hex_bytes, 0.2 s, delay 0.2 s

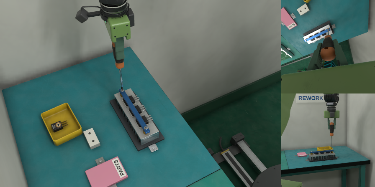R -66 547 609, 0 100 0, -30 0 95, 31. Base. Camera 769, -1 76 65, 100 1 0

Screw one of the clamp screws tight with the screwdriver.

7F57FC8017FE80041CFCB800800800
